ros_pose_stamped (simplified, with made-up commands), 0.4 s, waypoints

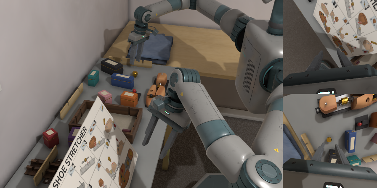R 553 -465 102, 14 -1 -99, 61 79 8, 45. L 502 312 191, 30 5 -95, 75 -63 20, 60. Base. Camera 582 1069 905, -4 -83 -55, -100 3 2
right_pose: {position: {x: 0.5534, y: -0.4654, z: 0.1019}, orientation: {x: 0.327, y: 0.942, z: 0.017, w: 0.070}}
right_gripper: {position: 0.0449}
left_pose: {position: {x: 0.5023, y: 0.3118, z: 0.1914}, orientation: {x: 0.892, y: 0.427, z: 0.146, w: 0.042}}
left_gripper: {position: 0.0601}
base: {forward: 0.0000, left: 0.0000, turn_left: 0.000}

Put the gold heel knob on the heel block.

right_pose: {position: {x: 0.5529, y: -0.4652, z: 0.0961}, orientation: {x: 0.063, y: 0.998, z: 0.000, w: 0.004}}
left_pose: {position: {x: 0.5023, y: 0.3120, z: 0.1916}, orientation: {x: 0.892, y: 0.427, z: 0.146, w: 0.042}}
